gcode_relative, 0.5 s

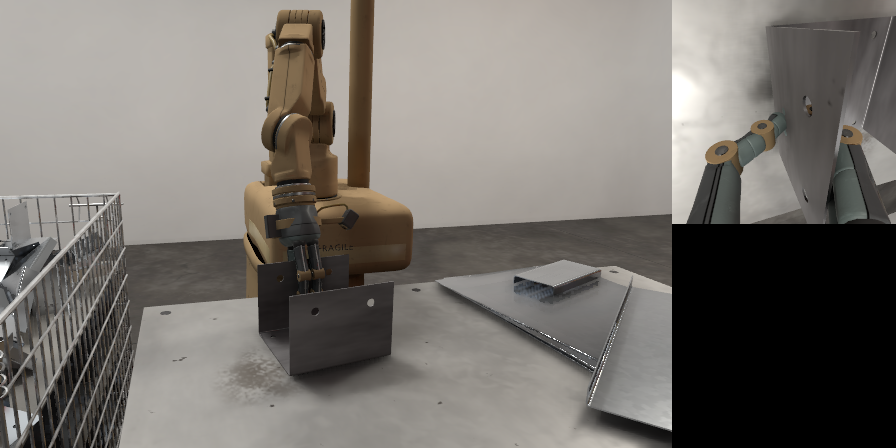R 442 -100 41, 30 4 -95, 94 13 31, 0, tips 0 -4 121, 10 6 123, -10 6 123. Camera 1100 -249 299, -94 27 -22, 28 96 1

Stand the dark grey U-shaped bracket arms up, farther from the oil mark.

G91 G1 X-17.0 Y31.8 Z33.3 A0.1 B0.1 C-12.5 S0.0
